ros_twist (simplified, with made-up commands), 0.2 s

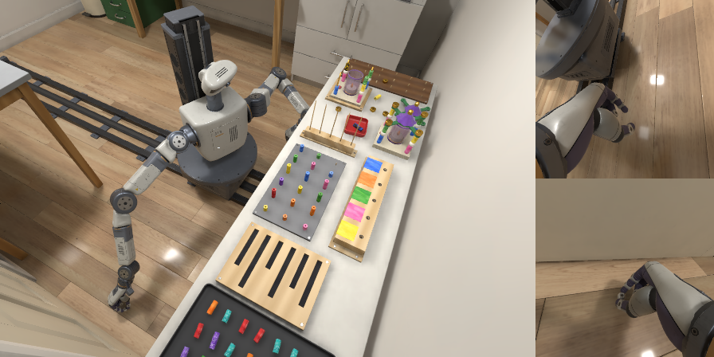R 404 -789 29, 37 -5 -93, -12 -99 0, 4, tips 15 33 125, 15 61 126, 7 44 67, -10 41 60, -22 41 54. L 151 442 194, 8 15 -99, 49 85 17, 12, tips 15 -27 124, 15 -66 125, 6 -43 74, -10 -40 66, -21 -39 59. Base. Camera 1014 -471 1517, -44 38 -81, 61 79 4

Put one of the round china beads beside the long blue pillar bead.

right_twist: {linear: {x: 0.011, y: 0.034, z: 0.006}, angular: {x: 0.00, y: 0.00, z: 0.00}}
right_gripper: {position: 0.000}
right_thumb: {thumb_x: 0.000, thumb_y: 0.000, thumb_z: 0.000}
right_index: {index_x: 0.000, index_y: 0.000, index_z: 0.000}
right_middle: {middle_x: 0.000, middle_y: 0.000, middle_z: 0.000}
right_ring: {ring_x: 0.000, ring_y: 0.000, ring_z: 0.000}
right_little: {little_x: 0.000, little_y: 0.000, little_z: 0.000}
left_twist: {linear: {x: 0.000, y: 0.000, z: 0.000}, angular: {x: 0.00, y: 0.00, z: 0.00}}
left_gripper: {position: 0.013}
left_thumb: {thumb_x: 0.000, thumb_y: 0.000, thumb_z: 0.000}
left_index: {index_x: 0.000, index_y: 0.000, index_z: 0.000}
left_middle: {middle_x: 0.000, middle_y: 0.000, middle_z: 0.000}
left_ring: {ring_x: 0.000, ring_y: 0.000, ring_z: 0.000}
left_little: {little_x: 0.000, little_y: 0.000, little_z: 0.000}
cmd_vel: {linear: {x: 0.000, y: 0.000}, angular: {z: 0.00}}
